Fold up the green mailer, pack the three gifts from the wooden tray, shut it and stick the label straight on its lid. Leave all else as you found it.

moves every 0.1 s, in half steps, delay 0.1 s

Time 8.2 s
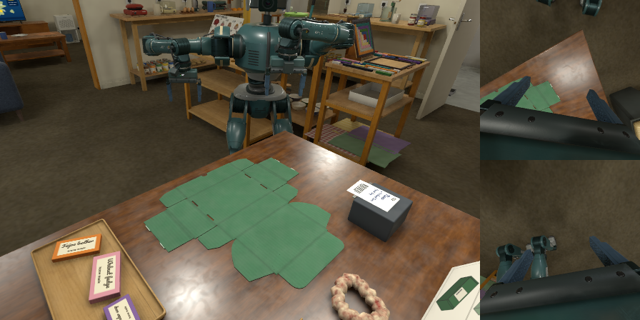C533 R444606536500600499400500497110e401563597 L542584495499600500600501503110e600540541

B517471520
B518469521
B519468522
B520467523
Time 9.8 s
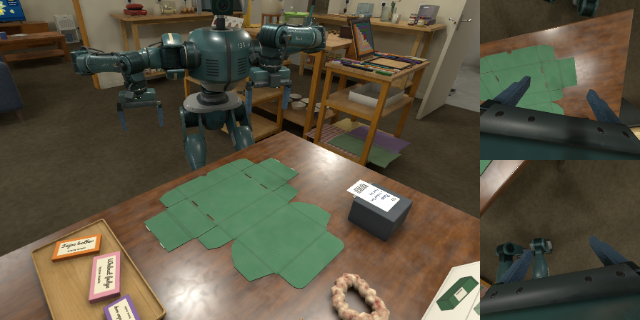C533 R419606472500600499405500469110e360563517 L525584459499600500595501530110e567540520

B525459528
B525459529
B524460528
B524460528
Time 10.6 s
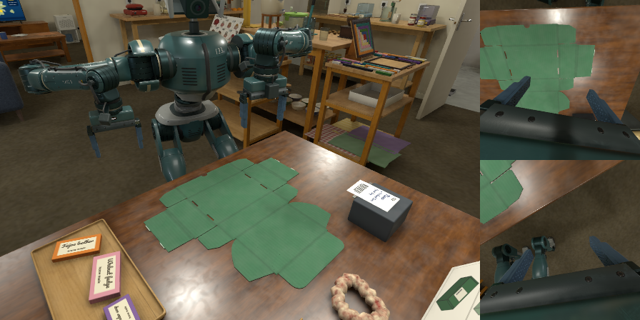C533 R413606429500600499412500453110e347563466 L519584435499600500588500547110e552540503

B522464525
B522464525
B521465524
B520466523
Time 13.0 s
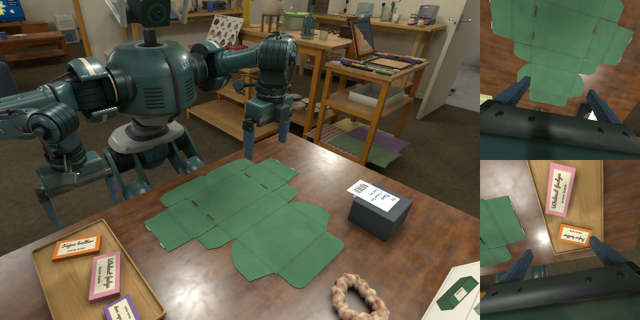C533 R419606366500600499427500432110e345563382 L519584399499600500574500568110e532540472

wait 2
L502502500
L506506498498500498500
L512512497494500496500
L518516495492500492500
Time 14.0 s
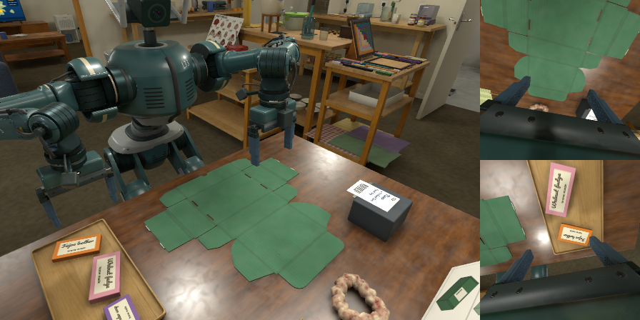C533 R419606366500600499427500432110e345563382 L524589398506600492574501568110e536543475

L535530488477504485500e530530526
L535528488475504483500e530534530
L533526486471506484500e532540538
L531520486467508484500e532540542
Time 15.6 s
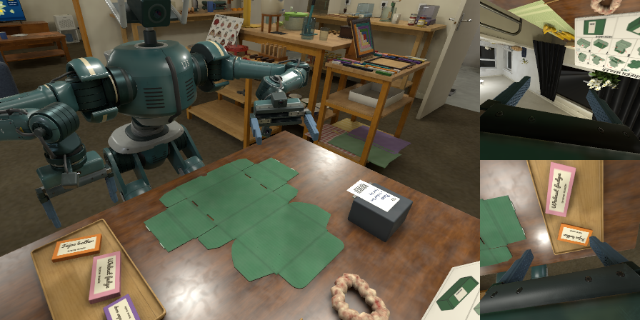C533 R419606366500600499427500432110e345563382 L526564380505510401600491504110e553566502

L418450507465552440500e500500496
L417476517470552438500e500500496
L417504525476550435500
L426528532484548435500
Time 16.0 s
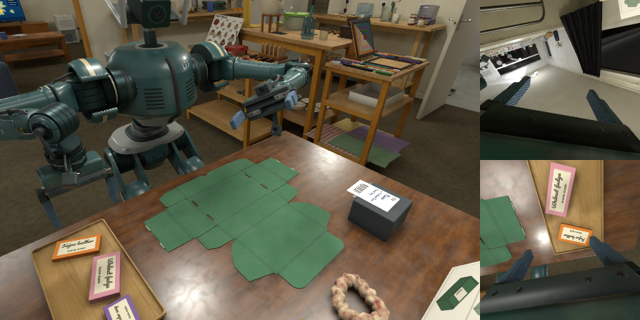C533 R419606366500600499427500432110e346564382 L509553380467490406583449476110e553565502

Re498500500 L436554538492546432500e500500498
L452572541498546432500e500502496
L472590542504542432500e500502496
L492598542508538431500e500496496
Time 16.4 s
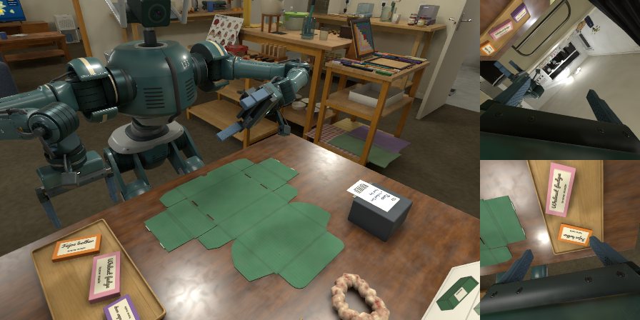C533 R419606366500600499427500432110e345563382 L496563388436509424537417459110e553565501

L510604543512534433500e500496496
L531606544518530435500e500498496
L547602545523526439500e500498496
L561592545525522441500e500498496
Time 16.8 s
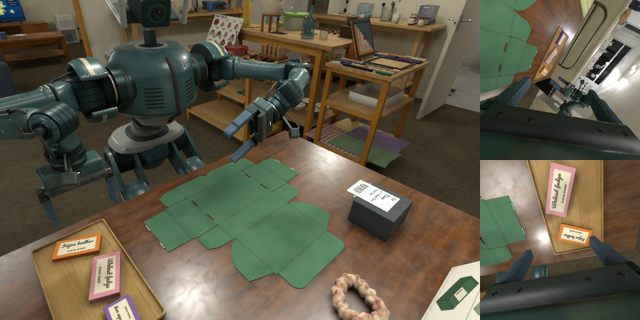C533 R419606366500600499427500432110e346563382 L498585398432548444483416449110e553565501

L569582544525516445500e500498496
L575570544525512449500e500498496
L579560546525510453500e500496496
L579548544526508457500e500496496
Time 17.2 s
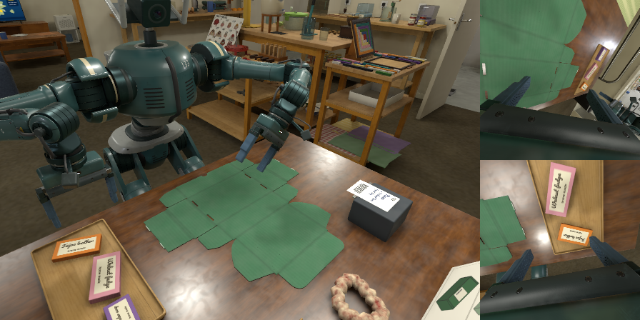C533 R419606366500600499427500432110e346563382 L510601406449577462449437441110e553565500

L576538540526506461500e500498496
L570528536524502465500e500500496
L562520535520500469500e500498498
L554512531519500473500e500498498
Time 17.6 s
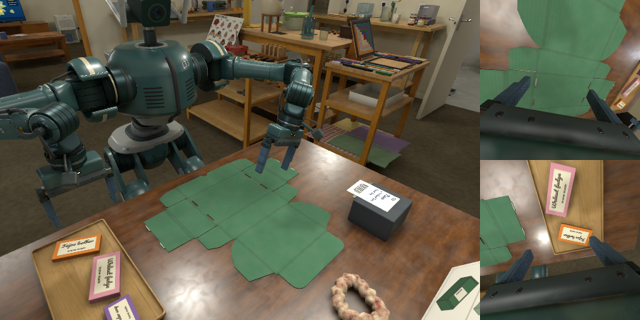C533 R419606366500600499427500432110e345563382 L526610416473594480431467436110e552565500

L545508526515500477500e500498500
L535506520511500483500e500498498
L527502517509500487500e500498498
L519500511508500492500
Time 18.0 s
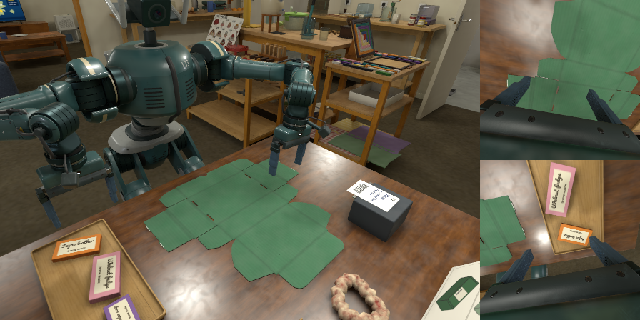C533 R419606366500600499427500432110e345563382 L538613422492599493426490433110e552565500

hold
hold
hold
hold
R506502496498500498500
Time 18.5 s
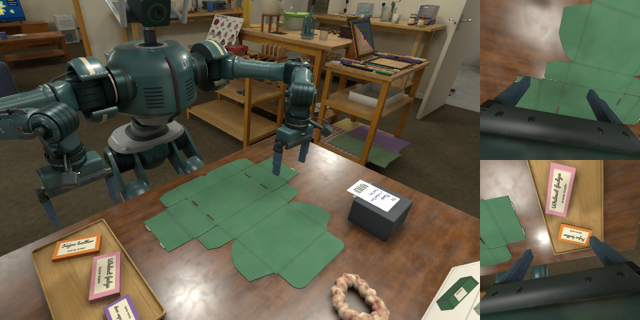C533 R419606366500600499427500432110e345563382 L540613424496600497426495433110e552564499

R513504489494500496500
R523504483490500497500
R533506478486500493500
R542508472483500491500
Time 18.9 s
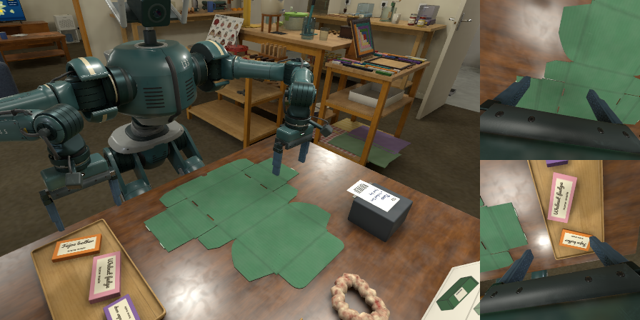C533 R422607363502600494427498432110e347563381 L540613424496600497426495433110e552564499

R552508465479500487500
R564506460475498483500
R574502458471494482500
R586500459469492478500e535496480
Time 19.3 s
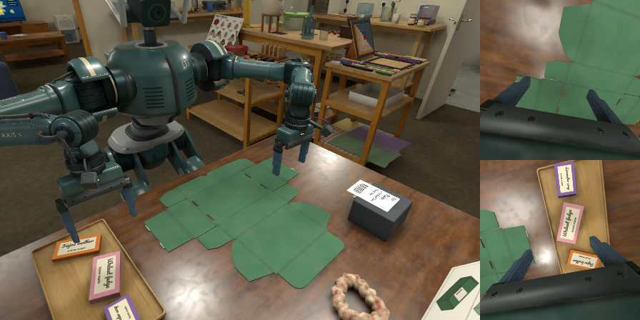C533 R432608357511598481427495432110e352563378 L540613424496600497426495433110e552564499

R600496462466488474500e539492478
R610488468464484470500
R621480475464480468500
R631472487464474464500e553500477
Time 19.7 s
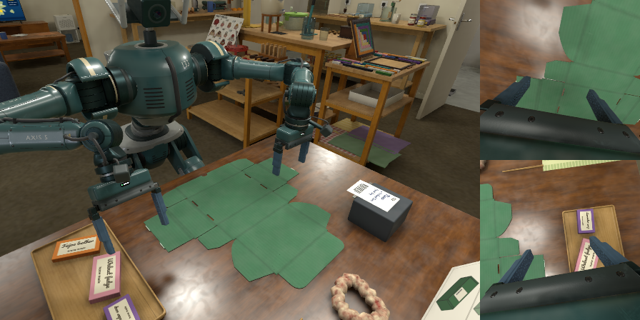C533 R456607349533585458432491427110e361562373 L540613424496600497426495433110e552564499

R640458500464466458500e551496481
R643440514461458454500e545502483
R640420524459452452500e543506486 L500500500
R630404537455448452500e537500488
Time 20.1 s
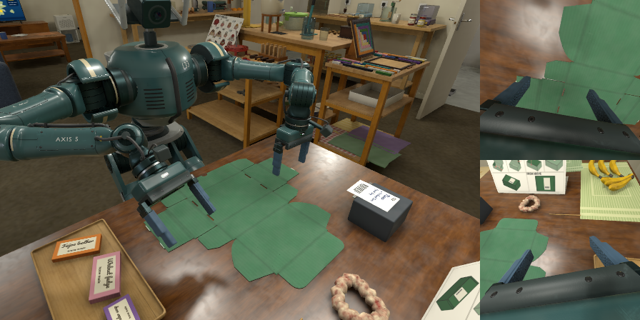C533 R485597350567557452450487415110e372563369 L540613424496600497426495433110e552565499

R615398550453444455500e538500492
R598398563452440459500e532498494
R578402578450438465500e526502495
R561416595446436471500e526504495
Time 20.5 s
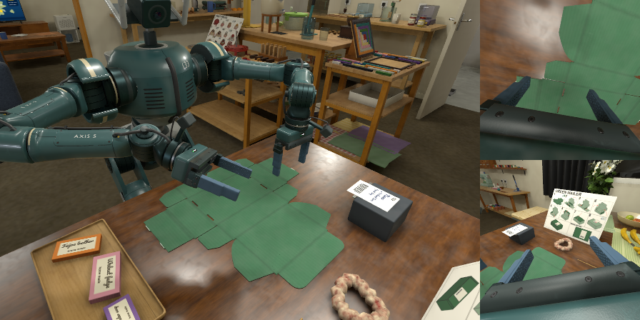C533 R508576361595519474481468407110e380562367 L540613424496600497426495433110e552565499

R546440606445434477500e532500496
R530470610445432485500
R514494609444434493500
R500514604442436499500e528504496
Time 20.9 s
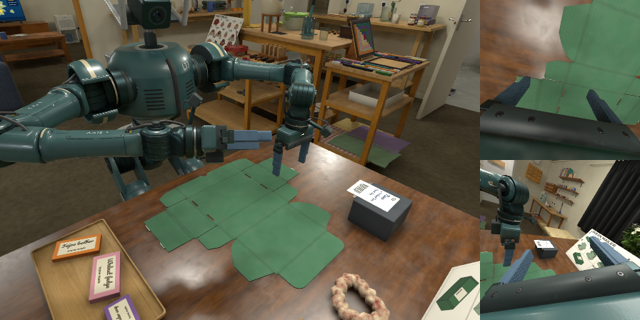C533 R517565384598503518515434427110e387562366 L540613424496600497426495433110e552565499

R489542593442438505500e534502498
R480566573443442513500e530502498
R473578554443446519500e528502498
R466586532441452523500e532500500
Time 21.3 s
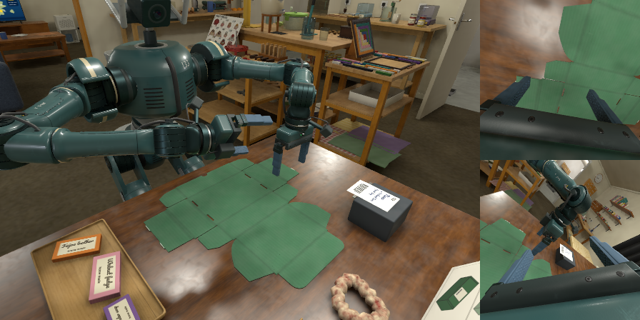C533 R515573400584520550540414467110e393562365 L540613424496600497426495433110e552564499

R461592510443458527500e526502501
R457590490446462531500e526502501
R456582472448468531500e526496503
R456578462450474533500e528494502
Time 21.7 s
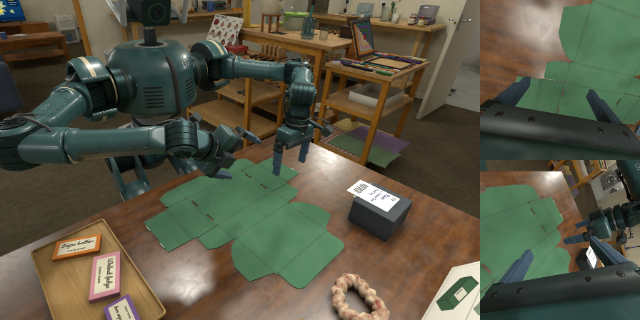C533 R506594403556561556560423524110e399563366 L540613424496600497426495433110e552564499

R457568450452480535500e526498503
R459550442456484533500e526496503
R459544440460486530500e522500503
R463534442463490528500e520500503
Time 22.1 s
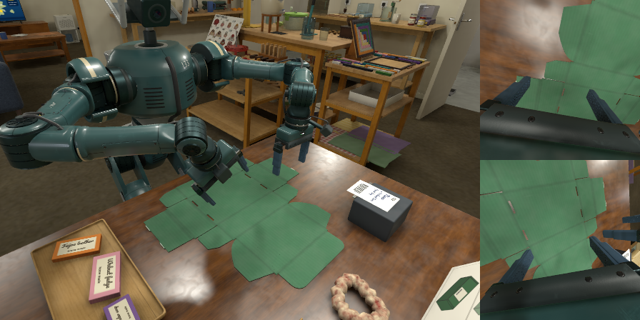C533 R498606394534585539568449552110e404562366 L540613424496600497426495433110e552564499

R467524446465494528500e520500503
R471514450469496524500e518498503
R473510455475498519500e510500501
R478508461479500517500e510502501
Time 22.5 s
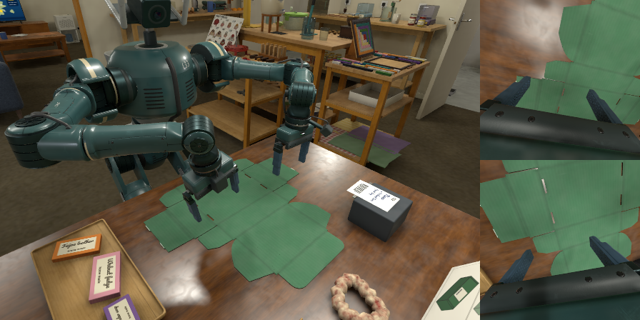C533 R490612380513598515573480566110e407562367 L540613424496600497426495433110e552565499

R482502469483500513500e510498501
R487502479489500511500e508500502
R491500486492500506500e502502500
Re500502500
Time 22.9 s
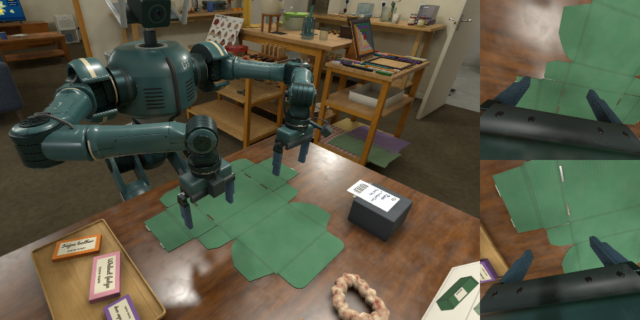C533 R487613375504600504574494567110e409562367 L540613424496600497426495433110e552565499

hold
hold
hold
R506548506500500500491 L494550494500500498491
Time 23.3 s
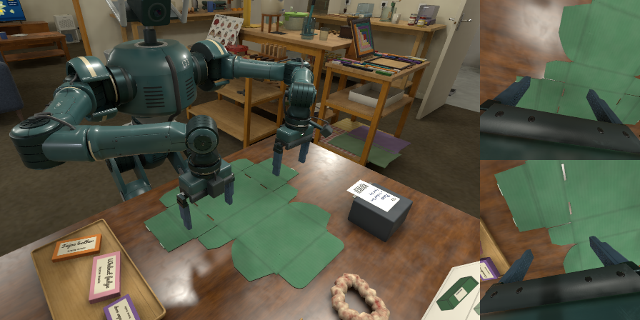C533 R487613374504600503574495567110e409563367 L540613424496600497426495433110e552564499

R513596511502500500490 L489598489500500498490
R511606513 L489606489500500500500
R506574508 L494576492
R502538504 L496540496
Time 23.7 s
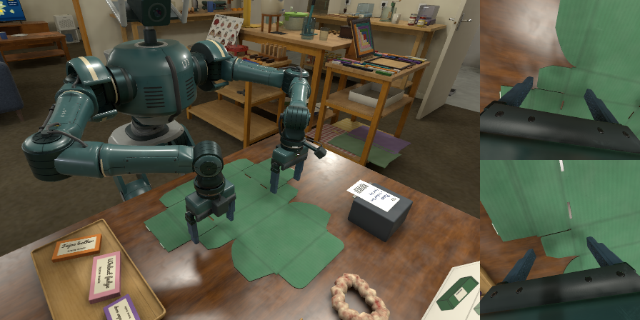C533 R489630376504600504574494567100e411570368 L538630422496600497426495433100e552571498

R502514502 L498514498
hold
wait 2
L500500502
R502500504 L500500508
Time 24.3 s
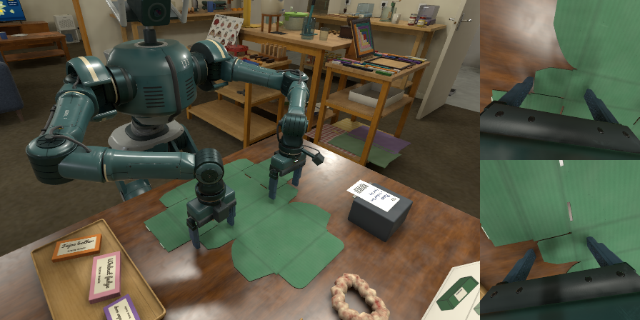C533 R489633376504600504574494567100e412572368 L538633422497600496426495433100e551573497

R502500508 L501502514
R504508508 L501508510
R502514504 L500514504
R500514500 L500514500
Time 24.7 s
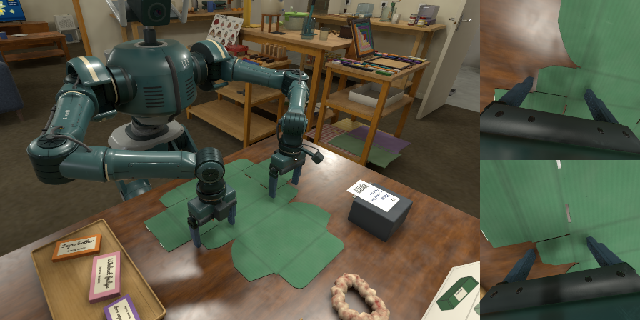C533 R490633378504600504574494567100e412572368 L538634424497600496426495433100e552574499

R500510500500500500500 L500508498
R500508500 L500504498
R500506500 L500504498
R500504500
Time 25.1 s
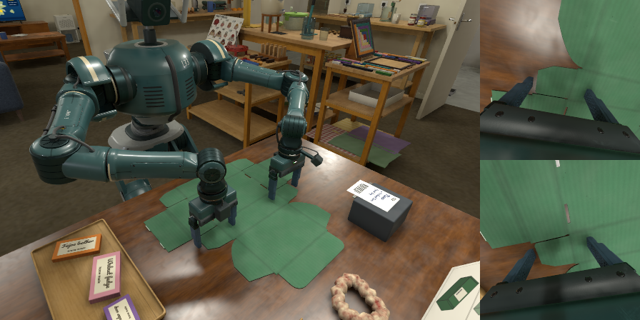C533 R490634378503600503574496567100e413572368 L538636424497600496426495433100e551574499

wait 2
R502504502 L498502498
R504504504 L496504496
R506504506 L494502492
R508502508 L491502490
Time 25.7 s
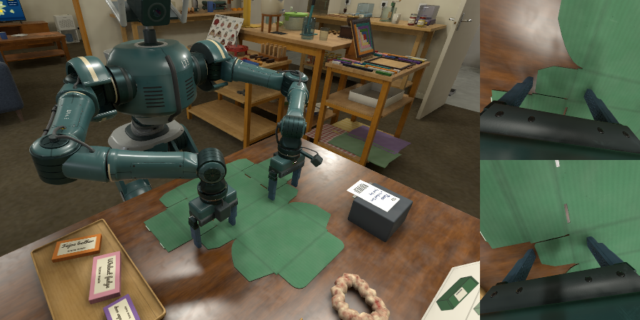C533 R490634378503600503574496567101e413572368 L538636424497600497426496433100e551574499

R508502508 L494502492
L496502496
hold
hold
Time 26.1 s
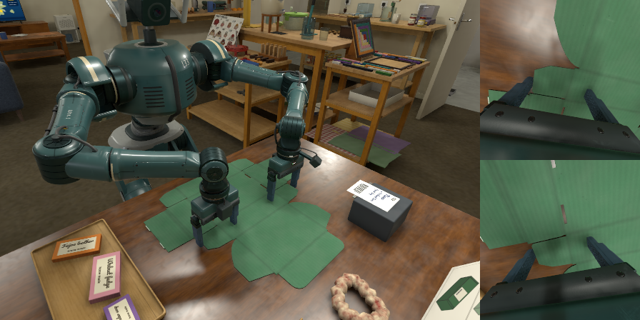C533 R491634378503600503574496567101e414572369 L537636423497600497426496433100e551574497

R502502502
R500500502 L496500496
R500498500 L496498496
R498494498 L496492496
R500486498504500496500 L496484498496500504500
R502478502506500494500 L496478498494500506500
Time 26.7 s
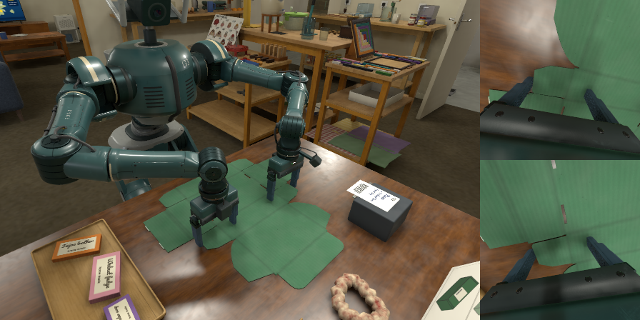C533 R490633378504600503574495567101e414572368 L536635422497600497426495433100e551574497

R506468506508500492500 L494468494491500511500
R510460507511500487500 L489460491489500513500
R515454513515500483500 L483454487485500517500
R519452517517500481500 L479452483483502519500
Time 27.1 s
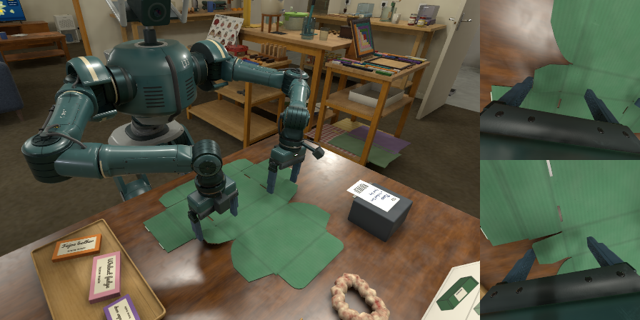C533 R491626379511599510574485566101e411571368 L535628421490599490427486433101e552573500

R523458519517500481500 L477458481483502519500
R521470517517498483491 L481468483485500519491
R508486506519498487500 L496484492487502521500
R496500492523496489479 L512500503491504525480
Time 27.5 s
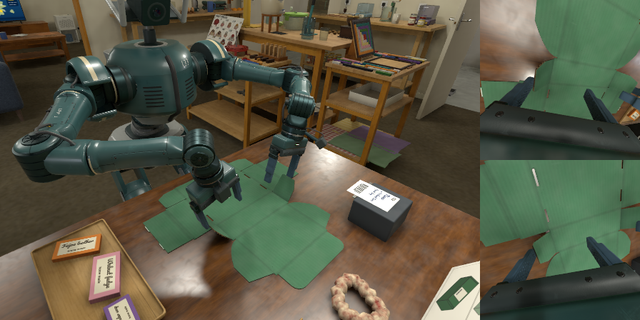C533 R494618381521596519571472564099e408570367 L532620419479596481429472435098e553572503

R483512477530494490500 L527512517496506530500
R472520469536490492480 L535520524496510534480
R468524468538488492500 L540524530496512536500
R466526470536486492478 L538526530498514536478
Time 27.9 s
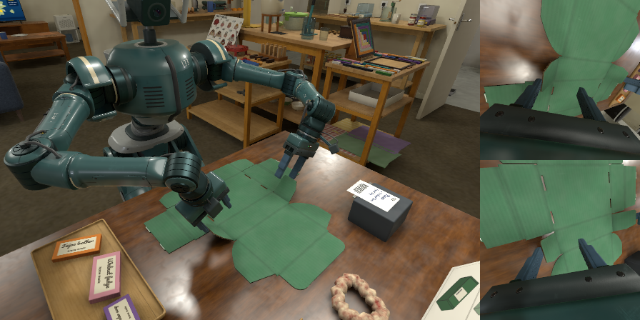C533 R491618377525589538566455560070e402575367 L537621422460589478434455440069e553576508

R466528470534486492500 L534530528498514534500
R470530474532488494485 L529534524498514530486
R479528483524490495500 L521530521497510524500
R487522491516492495500 L513524513497508516500
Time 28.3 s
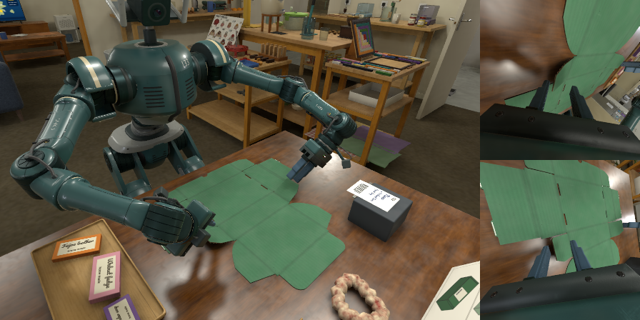C533 R484625370524574563558437552040e402581368 L545627428435574482443437448040e552582508

R492512494508496498500 L506514506498504508500
hold
R500500500500500500500 L500500500
hold
hold
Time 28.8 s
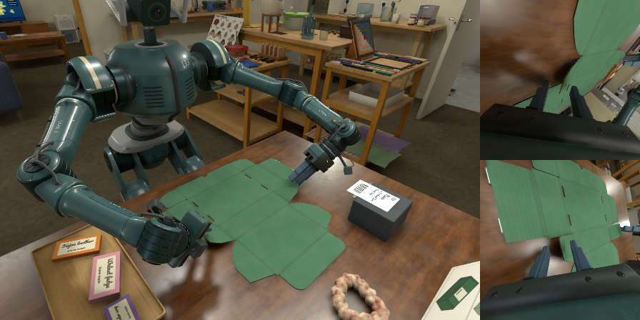C533 R482627369524570568555433550040e403584369 L546630429430570483445433450040e551585506

hold
R510502505 L492500492500500500497
R521502511500500500493 L483500483500500500492
R529504516502500498500 L475502475498500502500
R529504518506500496483 L475502475496500504489
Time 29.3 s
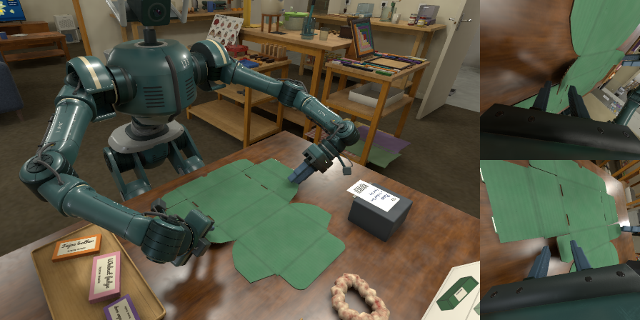C533 R484628370524570568555433550040e405584369 L545630428431570483445433450033e551585505

R525504519510498491500 L479504479493500510500
R517504513511500487492 L485504483489500513492
R511506509509500487500 L489506489489500513500
R508502506507500490500 L492504494490500509500
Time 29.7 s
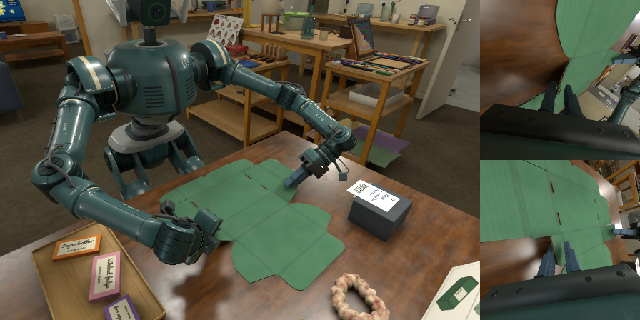C533 R489628374526565571551428547018e408587370 L540630424427566480448428453017e549588502

R504502504 L496502498
hold
hold
R500500500500502500484 L500500500500500500484
